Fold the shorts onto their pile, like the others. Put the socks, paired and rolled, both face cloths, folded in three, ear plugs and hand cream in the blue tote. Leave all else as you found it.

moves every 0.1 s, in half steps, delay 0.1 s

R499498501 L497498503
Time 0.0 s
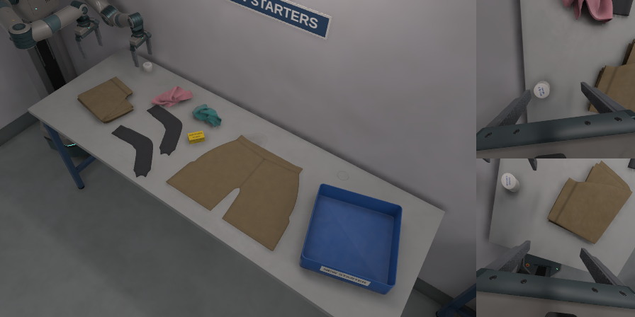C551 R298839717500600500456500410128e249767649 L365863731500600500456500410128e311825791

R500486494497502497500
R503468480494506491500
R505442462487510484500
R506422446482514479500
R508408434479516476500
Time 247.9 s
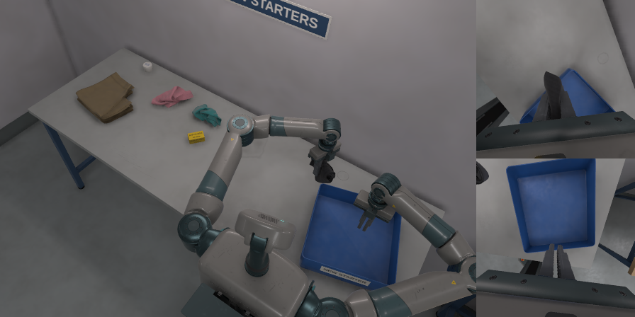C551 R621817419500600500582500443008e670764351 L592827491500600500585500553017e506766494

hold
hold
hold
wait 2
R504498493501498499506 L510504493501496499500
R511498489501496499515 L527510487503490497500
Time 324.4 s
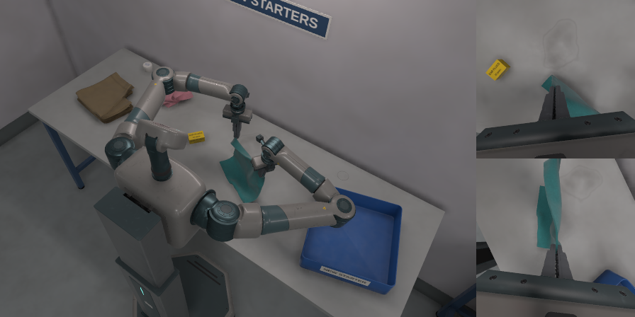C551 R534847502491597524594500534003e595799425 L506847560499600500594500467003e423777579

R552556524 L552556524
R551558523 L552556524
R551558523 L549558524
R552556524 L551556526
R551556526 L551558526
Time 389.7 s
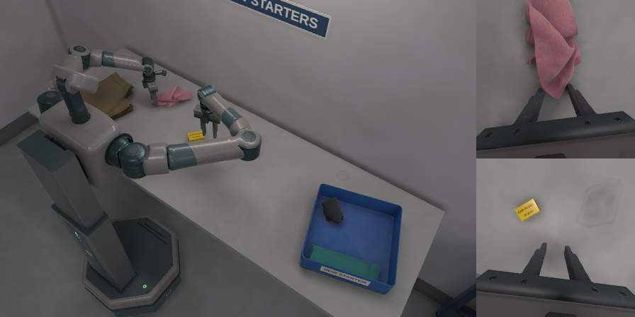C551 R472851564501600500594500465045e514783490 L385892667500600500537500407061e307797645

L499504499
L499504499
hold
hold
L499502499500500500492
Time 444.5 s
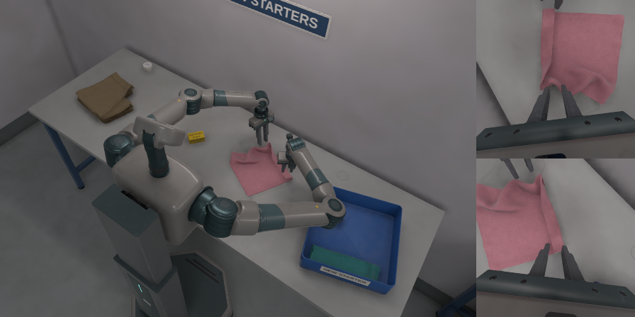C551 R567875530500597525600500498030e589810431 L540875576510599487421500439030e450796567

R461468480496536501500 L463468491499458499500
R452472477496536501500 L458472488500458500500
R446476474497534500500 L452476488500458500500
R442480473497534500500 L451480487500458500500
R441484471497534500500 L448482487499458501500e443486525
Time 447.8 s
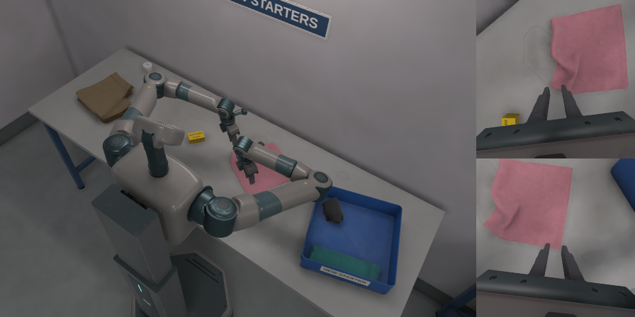C551 R522867509516598508544500410030e581805457 L502867567516598508543500410030e411788584

R500518497497500508500 L503516500499524507500
R499522496496500510500 L503522500499532510500
R499528496494500511500 L503526500497536511500
R496532496494500511500 L501530499498538513500
R497534497496500510500 L499534499498538513500
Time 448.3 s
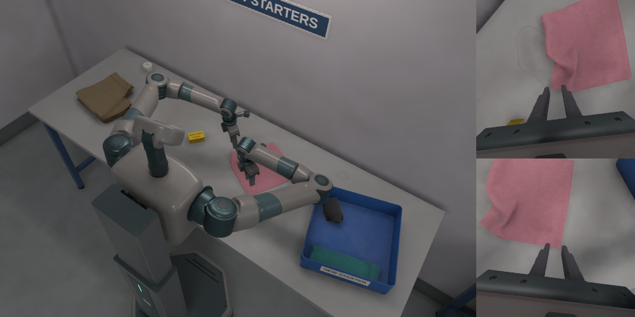C551 R522870509511599505544500410030e582807455 L503870567512599504528501404030e413789583

R496536496496500510500 L499538499498538513500
R496540496496502510500 L499540499497538511500
R497542497494502511500 L499540499499536510500
R497544497496500510500 L497544500500530508500e527520490
R497548497497500508500 L497546497499524507500e524522490
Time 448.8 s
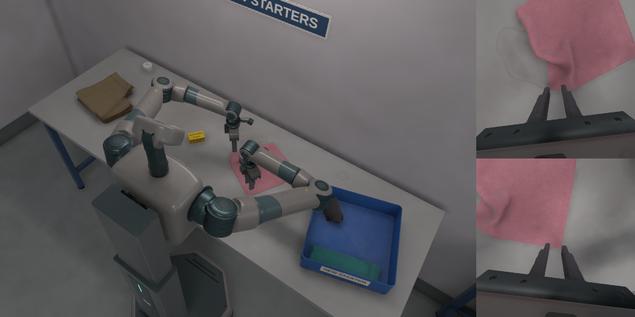C551 R521878508503600501543500410030e582812451 L503878567504600500502500400030e419792582

R497550497 L497550497e524524490
R497552497 L499552499500508503500
R499544499 L499546499
R499534499 L499534499
R499520499 L499520499
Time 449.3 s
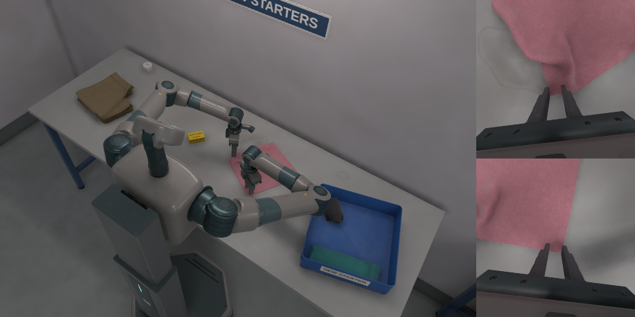C551 R521889508500600500543500410030e581817448 L503889567500600499491499400030e422797580

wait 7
L497500497
hold
hold
hold
R499500499
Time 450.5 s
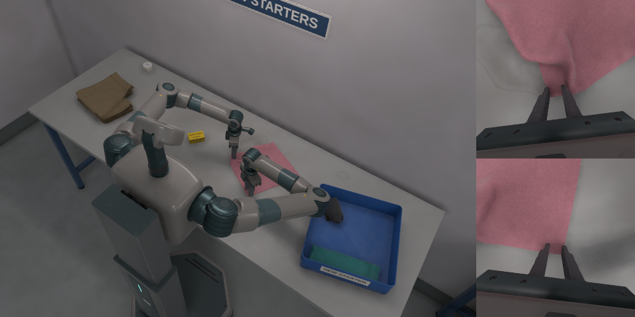C551 R521891508500600500543500410030e580819448 L503891567500600500491500400030e422799580

R499502499 L499500499
R499504499 L499502499
R499506499 L499502499500500500503
R499506499 L499502499500500500503
R499506499 L499502499500500500497
R499506499 L499504499
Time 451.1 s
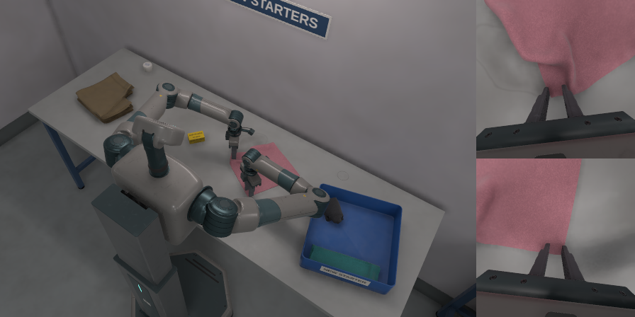C551 R521892508500600500543500410030e580819448 L503892567500600500491500400030e423799580

hold
hold
hold
R497504500500500500497 L499502499501500499497
L497502497
R497504503500500500495 L499504496501500499496
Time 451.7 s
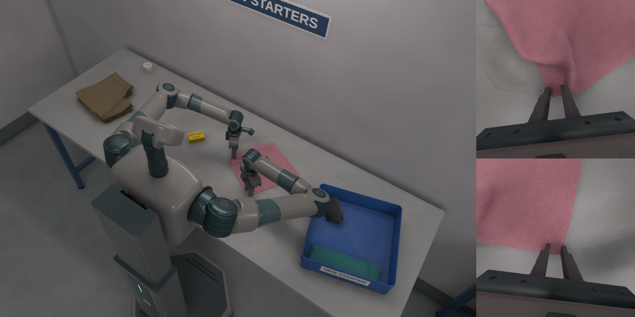C551 R521893508500600500543500410027e580820448 L503892567500600500490500400027e423799580

R496504504 L497504494500500500500
R496504504500500500495 L497504494500500500495
R496504504 L499504493
R497504503500500500495 L497504494500500500495
R496504504 L497504491
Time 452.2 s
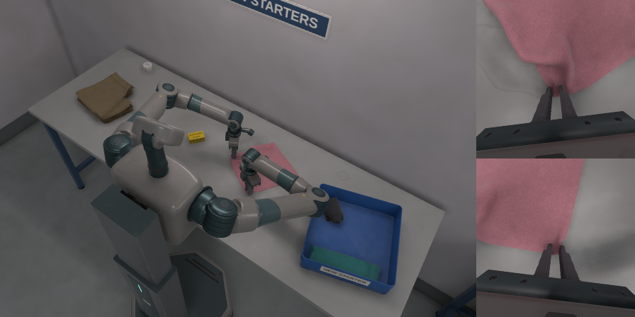C551 R520892509500600501543501410014e580820448 L503892566500600500490500400015e423799580

R497504503499500499496 L497504491500500500495
R496504504 L497504491
R497504503500500500497 L497504491500500500496
R496504504
R497504503 L497504491
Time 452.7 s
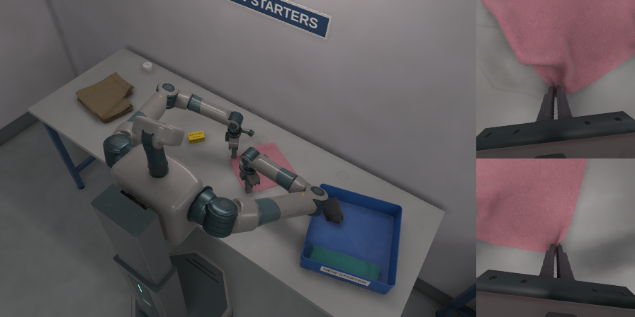C551 R520892510500600500543500410006e579820450 L503892565500600500491500400008e423799580

R496504504
hold
R497504503 L497504494
hold
hold
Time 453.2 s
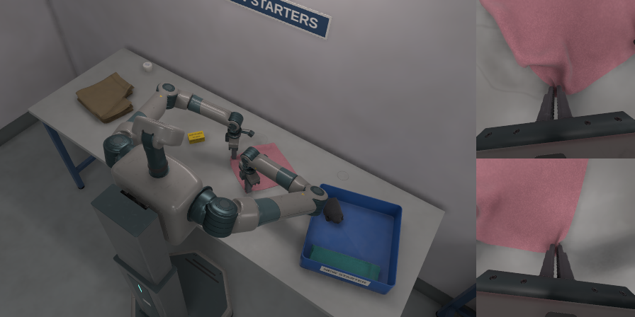C551 R520892511500600500543500410006e579820450 L503892564500600500491500400008e423799579

L497506497
hold
hold
L497504497
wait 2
R503488500 L499488499500492500500
R507470501 L500472497500484500500
R513446502497500500500 L500448497500476500500
R516426502 L501428496500470500500
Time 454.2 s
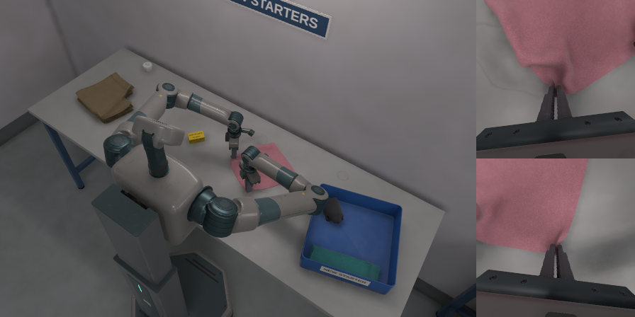C551 R520890511500600500543501410006e579819450 L503890564500600500495500400007e423799580

R518416502 L501416496500468500500
R520414503 L501416496500468500500
R520414503 L504414496500470500500e504454504
R521414504 L504416499500472500500e506454503
R523414503 L506414497500472500500e510450501
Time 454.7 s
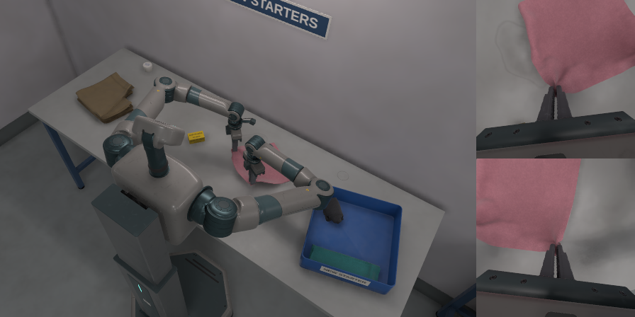C551 R524874512500600499543500410006e583810451 L503874563500600500517500401007e422791581

R521414502 L506414497500472500500
R520414503 L506412497500472500500
R517414503 L504412499500474500500
R513412502 L501412499500476500500
R506412500 L499412499500478500500
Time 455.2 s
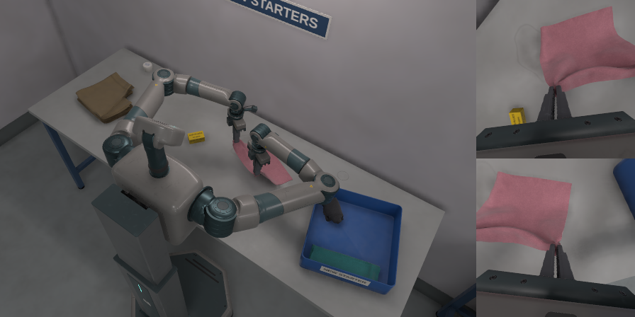C551 R529857513500600499543500410006e585799451 L505857563501600500535500406006e422781582

R499412499 L494412497499484501500
R492412494e501430513 L492412494
R484412493e501416510 L486414491
R479414490e501418510 L479414490
R473416487e496432513 L473414487e492472500
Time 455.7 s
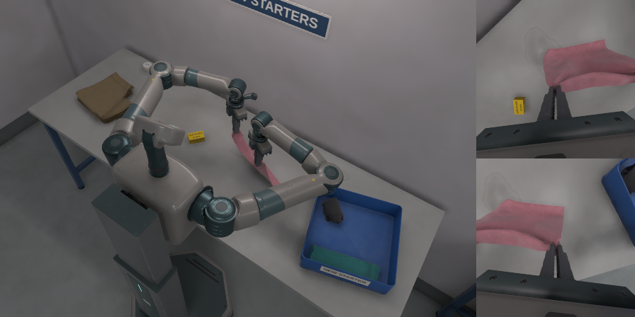C551 R528839513500600499543499410006e586787453 L504839563500600499543500410006e421772582

R468418484e493428513 L468418484e482456498
R463418483e491420511 L465420481500500500500
R461422480e489420511 L461422480
R454428476 L451428476
R449434474 L446434474
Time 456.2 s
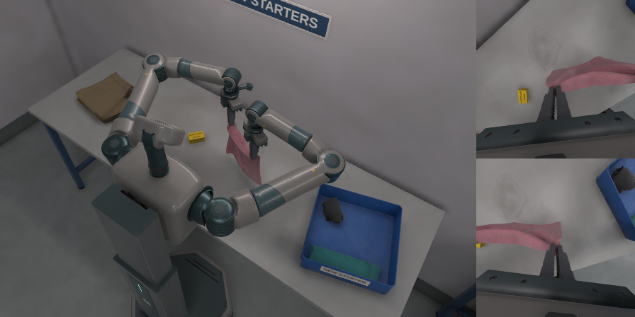C551 R522823510500600500543500410006e585770455 L497823559500600500543500410006e416762582

R452448477 L452448477
R462462481 L462462481
R476476487 L476478487
hold
R496496496
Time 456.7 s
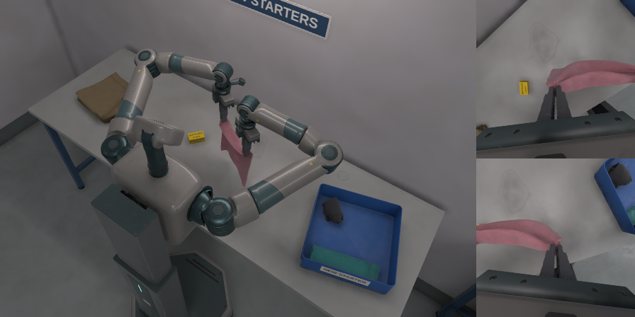C551 R514814506500600499543499410006e582762458 L489814556500600500543500410006e409756582

hold
hold
hold
hold
hold
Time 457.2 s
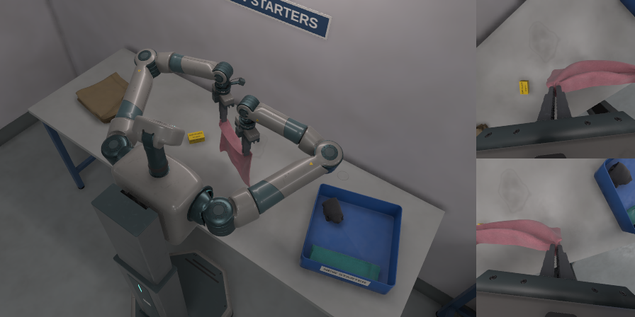C551 R514814506500600499543499410006e582762458 L489814556500600500543500410006e409756582

hold
hold
hold
hold
hold
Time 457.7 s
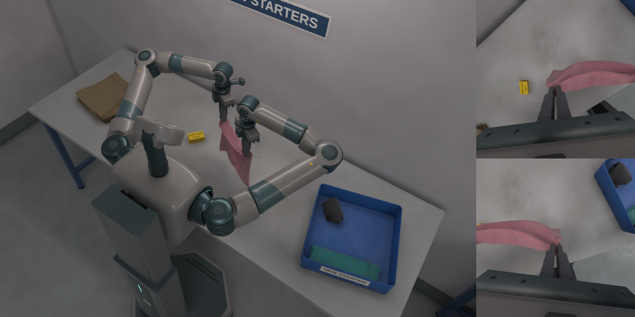C551 R514814506500600499543499410006e582762458 L489814556500600500543500410006e409756582

hold
hold
hold
hold
hold
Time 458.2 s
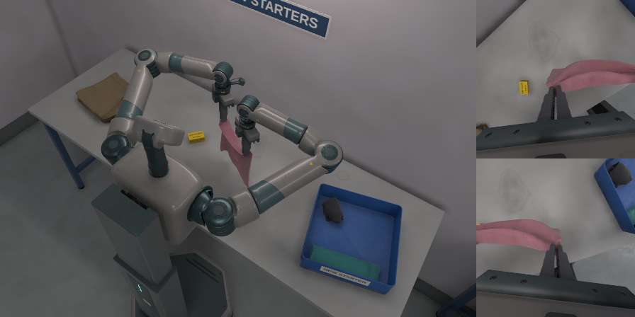C551 R514814506500600499543499410006e582762458 L489814556500600500543500410006e409756582

hold
hold
hold
hold
hold
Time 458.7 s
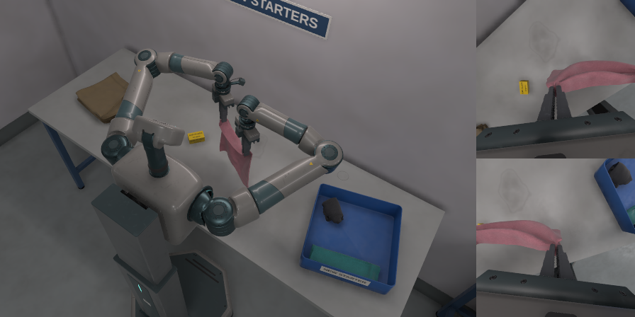C551 R514814506500600499543499410006e582762458 L489814556500600500543500410006e409756582

hold
hold
hold
hold
hold
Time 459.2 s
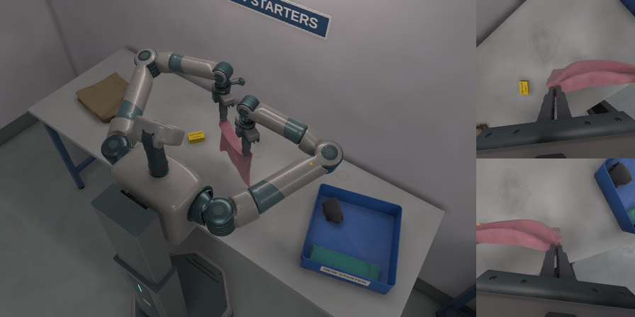C551 R514814506500600499543499410006e582762458 L489814556500600500543500410006e409756582

hold
hold
hold
hold
hold
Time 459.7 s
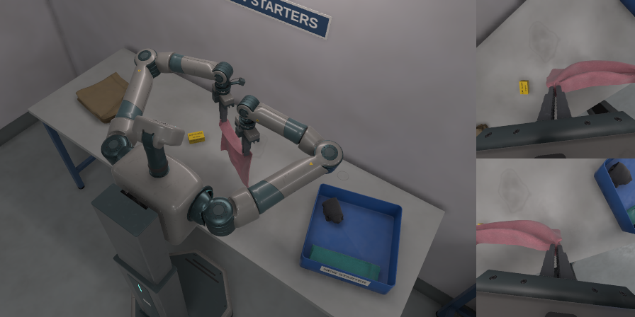C551 R514814506500600499543499410006e582762458 L489814556500600500543500410006e409756582

hold
hold
hold
hold
hold
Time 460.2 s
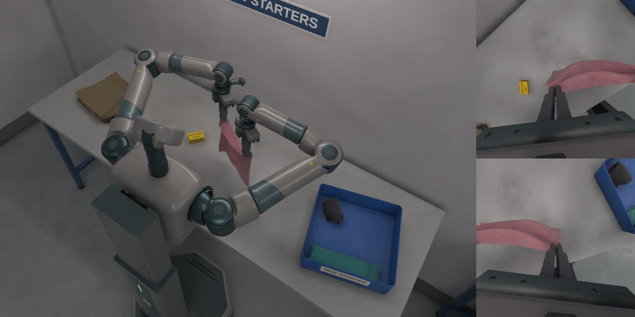C551 R514814506500600499543499410006e582762458 L489814556500600500543500410006e409756582

hold
hold
hold
hold
hold
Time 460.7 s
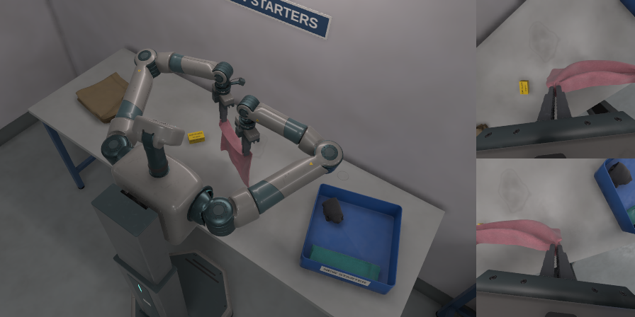C551 R514814506500600499543499410006e582762458 L489814556500600500543500410006e409756582

hold
hold
hold
hold
hold
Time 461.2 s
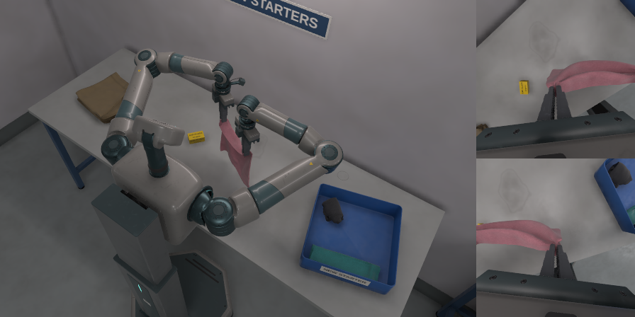C551 R514814506500600499543499410006e582762458 L489814556500600500543500410006e409756582

hold
hold
hold
hold
R501512499 L501512499
R504528499 L506526500
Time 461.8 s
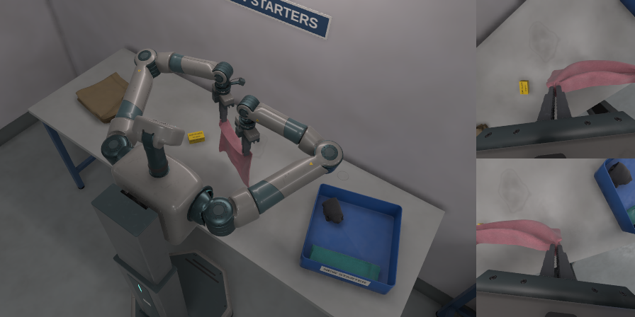C551 R514814506500600499543499410006e582762458 L489814556500600500543500410006e409756582

R513548502503502500500 L516544504
R523558506 L527554510
R537556514 L538556516
R548552520 L548552520
R554546523 L554548523
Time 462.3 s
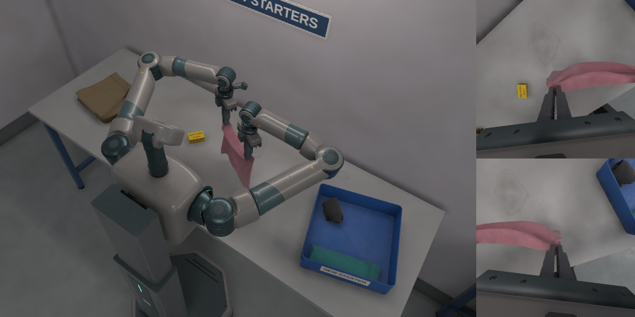C551 R517823507500600500543500410006e584768456 L493822557500600499543500410006e412761582

R555546524 L556546526
R556546526 L555546524501500499500e550524490
R555548524e511530477 L554548526503500497500
R555550524501500496500 L554550526
R552552524503500494500 L551552526503500494500
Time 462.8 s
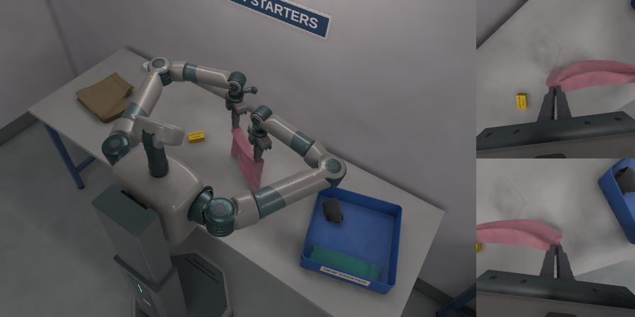C551 R529833512499600500543500410006e587776452 L505833563500600500543500410006e421767581

R549554524503500494500 L549554524503500494500
R548556523503500494500 L548554523504500493500
R547556522503500494500 L547556522
R547558522503500494500 L547558522503500494500
R545558520503500494500 L545560523503500494500
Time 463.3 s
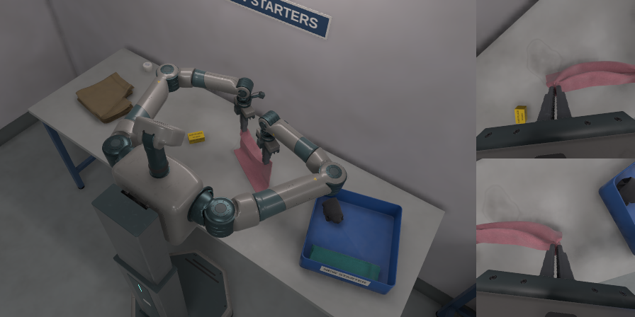C551 R539844518502600501543500410006e588782449 L515844568503600501543500410006e429774579

R544560522503500494500 L544560522503500494500e535536488
R542560520 L544560522503500494500
R542562520503500494500 L542560520503500494500
R544560519 L542562520503500494500
R544560519504500496500 L542560520503500494500
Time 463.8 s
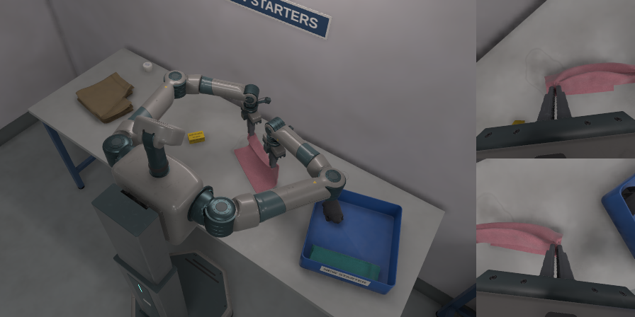C551 R548857522505600502543500410006e588788447 L525856572505600502543500410006e436781576

R544560522504500496500 L542560520503500494500
R542560520503500494500 L541558519504500496500
R534550517503500494500 L534550517504500496500
R525538512 L527538513
R514522506 L514522509
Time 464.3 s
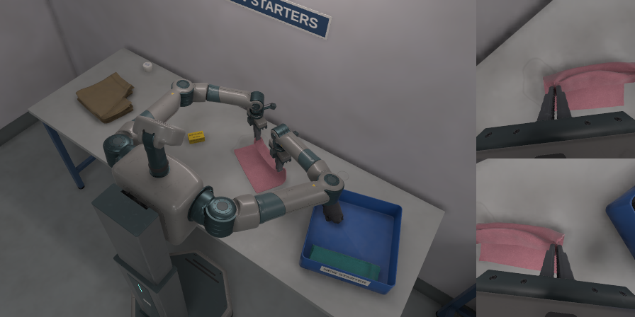C551 R557869526508600504543500410006e588794447 L533869576508600504543500410006e443789572

hold
hold
hold
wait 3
L496496499
hold
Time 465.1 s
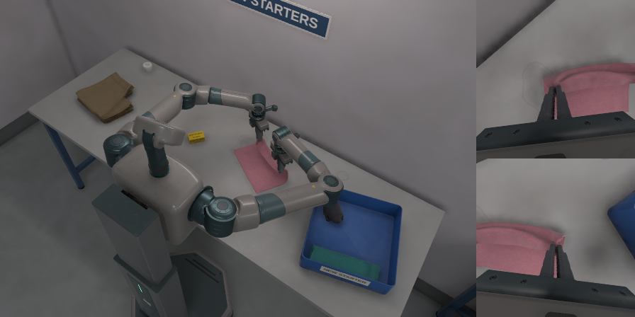C551 R560872527509599505543500410006e588796447 L536872578509599505543500410006e445791571

hold
L497498500
L497498500
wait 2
R501504501 L503502500
R504510504499502501500 L508508503500502500500
R507518504499504501500 L516516507500504500500
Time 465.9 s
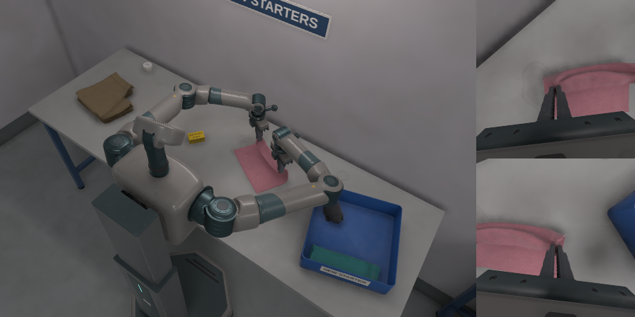C551 R560873527509599505543500410006e588796447 L536872578509599505543500410006e445791571

R507524504499506504500 L520520509499506501500
R504530501499506504500 L520526509499506501500
R500534500497506506500 L517530506499506504500
R494534497496504507500 L510532504499504507500
R487536496497502508500 L506532503496502510500
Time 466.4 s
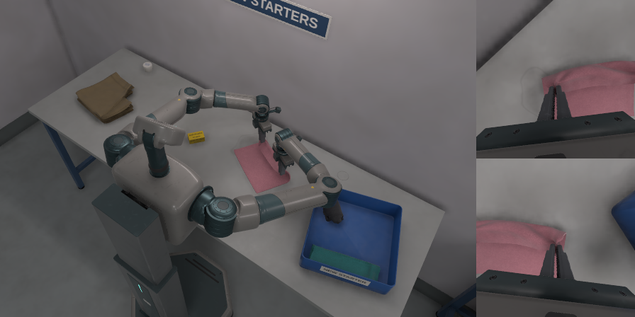C551 R561878528506600503539500408006e587799447 L540877580507600503539500408006e450795567

R482536493496502510500 L501532501494500511500
R477534491497500511500 L499532499494500511500
R476532490496500513500 L494530497496500513500
R476530487496500513500 L492526497496500513500
R477526489496500510500 L490522496497500511500
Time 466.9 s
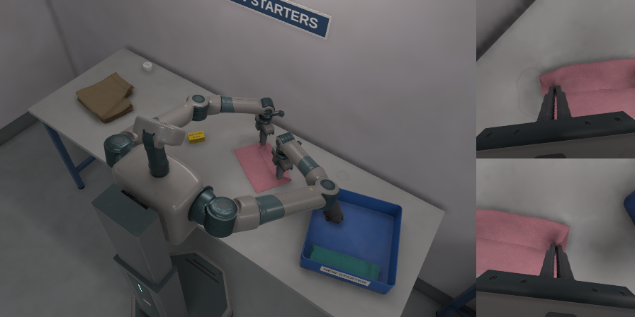C551 R558886527498600500539500408006e586804447 L540884580499600499539500408006e459799560

R482518493497500508500 L490516496497500508500
R487510496 L492508497
hold
hold
R497498497
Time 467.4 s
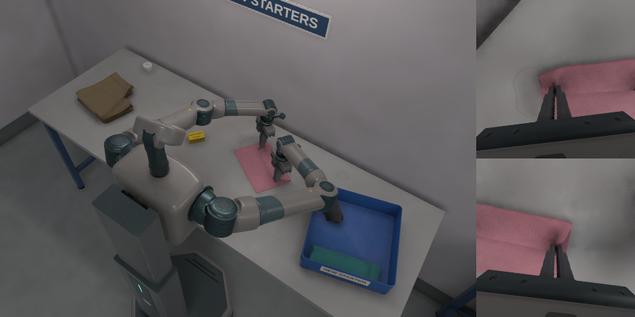C551 R555889525494600498539501408006e585806447 L540887580494600497539500408006e464801555

hold
hold
hold
L493496496
R496498499499500499500 L489494494
R494498497 L483492494
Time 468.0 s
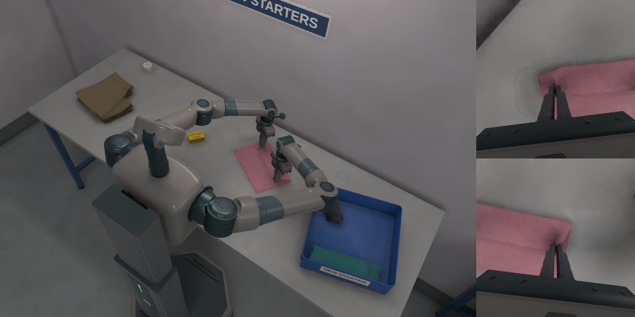C551 R555889525494600498539501408006e585806447 L540887579494600497539500408006e464801555

R492498497497500500500 L480490494500502500500e493494513
R493498496 L482492493e496494510
R493498496 L484492493499502501500e500496503
Le501498499
hold
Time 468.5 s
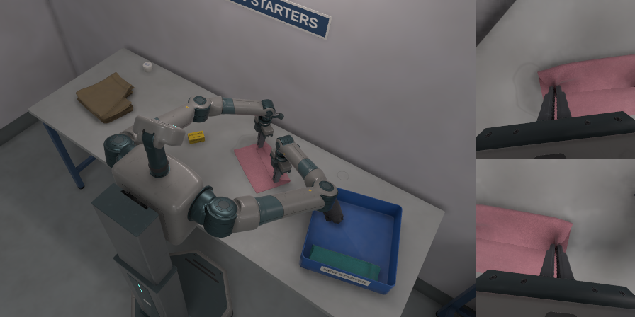C551 R555889525494600497539499408006e585806447 L537886579494600498538500408006e460800559

hold
hold
hold
R500498494500500500510 L494498503500500500510
R501498490500500500521 L493498507500500500521
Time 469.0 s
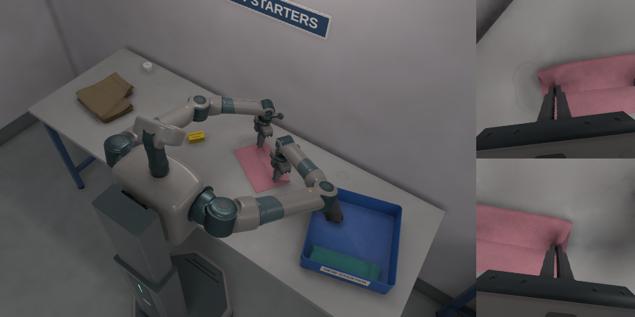C551 R554889524493600497539499408008e585807447 L537886578493600497538500407006e460799559

R503498486 L491498511
R503498486500500500505 L490498513500500500505
R502498487 L490498513
R501498490 L491498508
L494496506
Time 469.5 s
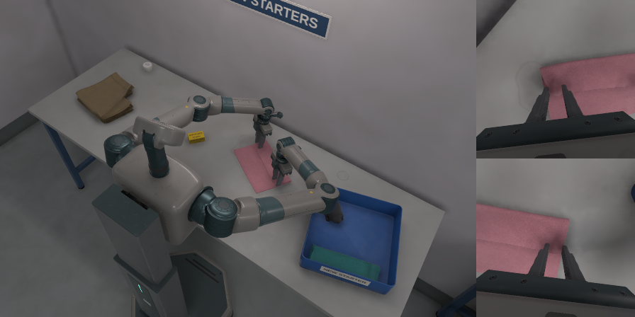C551 R555890522493600497539499408032e586806445 L536886581493600497538500407033e460799559

hold
hold
L496498499
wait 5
L494498497
hold
hold
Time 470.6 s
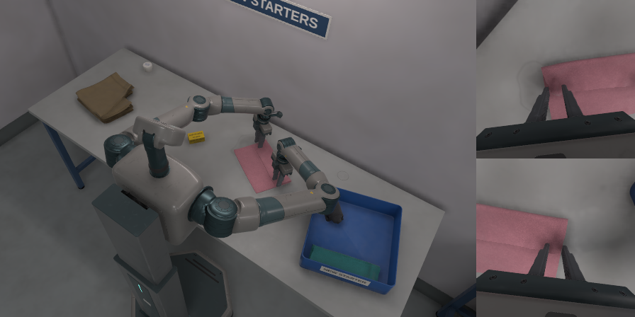C551 R556890522493600497539499408032e586806444 L535886581493600497538500407033e459799560

hold
R497480500503500497500 L494482500503498497500
R496462501503500494500 L493466501503498494500
R492438500506500489500 L486448503506498489500
R482426498507500484500 L476440498506500483500
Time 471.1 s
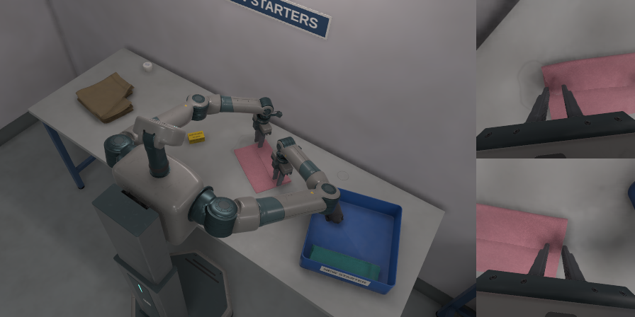C551 R556887522494600497539500408032e587805444 L535884581494600498539500408033e458798561

R468426490509500480500 L458442488507500479500
R453434481509500477500e504462510 L444448477509500477500
R442450473509500477500 L434460467509500477500
R435464468510500476500 L428472461509500477500e386484553
R434480467510500476500 L425484461507500476500e385492546
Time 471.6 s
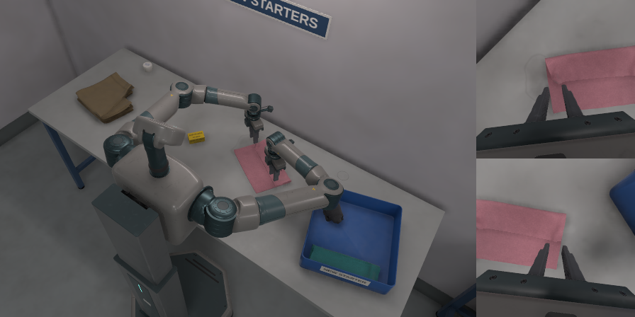C551 R550874520508600503539500408032e588798445 L527874579508600504539501408033e438792575

R434490467509500477500 L425492461507500476500
R441496471507500482500 L435498466506500480500
R452498477506500486500 L451500473504500484500
R472500486 L469498483
R486500491
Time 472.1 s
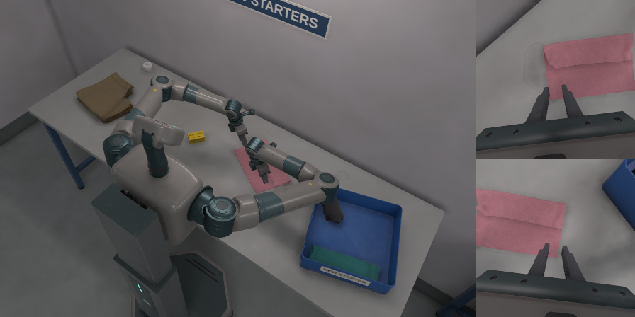C551 R537872514522597510539500408032e585798451 L514872572523597510539501408033e417791582

L494498494
hold
hold
hold
hold
hold
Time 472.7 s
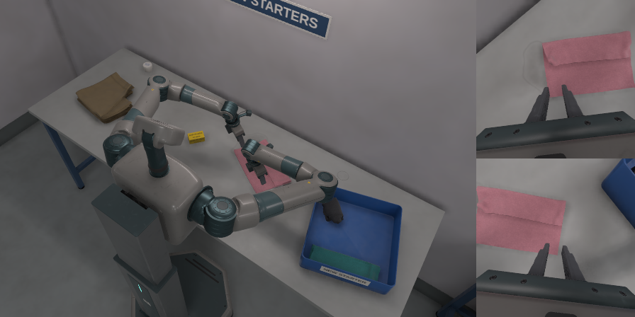C551 R536872513524597510539500408032e585799452 L512872571524596510539500408033e414791583

L501498499
hold
hold
L500498500
hold
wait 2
